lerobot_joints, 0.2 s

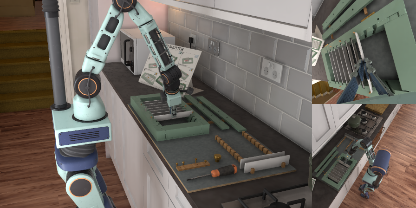R joints 9 20 -4 133 65 37 -66, 432 57 77, 24 48 -84, -1 -87 -50, 5. Torso joints 423. Base. Camera -135 -1335 712, 30 88 -36, 95 -32 1
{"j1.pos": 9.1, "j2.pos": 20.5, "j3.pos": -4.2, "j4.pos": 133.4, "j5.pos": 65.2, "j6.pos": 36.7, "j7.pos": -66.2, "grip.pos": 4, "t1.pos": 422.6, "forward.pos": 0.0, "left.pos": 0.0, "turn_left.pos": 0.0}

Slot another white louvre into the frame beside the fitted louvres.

{"j1.pos": 8.4, "j2.pos": 22.9, "j3.pos": -3.3, "j4.pos": 132.8, "j5.pos": 66.2, "j6.pos": 35.6, "j7.pos": -66.9, "grip.pos": 0, "t1.pos": 422.7, "forward.pos": 0.0, "left.pos": -0.1, "turn_left.pos": 0.0}
